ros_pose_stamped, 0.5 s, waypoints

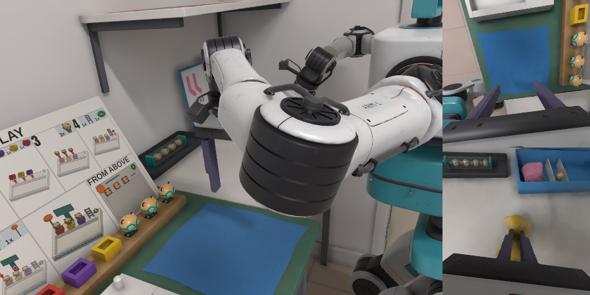R 453 -119 64, 50 -4 -86, -7 -100 0, 17. L 318 321 117, 1 -8 -100, 99 16 0, 90. Base. Camera -12 794 459, 56 -73 -40, -81 -58 -8
right_pose: {position: {x: 0.4530, y: -0.1191, z: 0.0643}, orientation: {x: 0.965, y: -0.034, z: 0.261, w: 0.010}}
right_gripper: {position: 0.0171}
left_pose: {position: {x: 0.3178, y: 0.3205, z: 0.1171}, orientation: {x: 0.648, y: 0.760, z: -0.027, w: 0.031}}
left_gripper: {position: 0.0898}
base: {forward: 0.0000, left: 0.0000, turn_left: 0.000}

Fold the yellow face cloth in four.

right_pose: {position: {x: 0.4586, y: -0.1475, z: 0.0306}, orientation: {x: 0.966, y: -0.033, z: 0.257, w: 0.011}}
right_gripper: {position: 0.0271}
left_pose: {position: {x: 0.3178, y: 0.3205, z: 0.1170}, orientation: {x: 0.648, y: 0.760, z: -0.026, w: 0.031}}
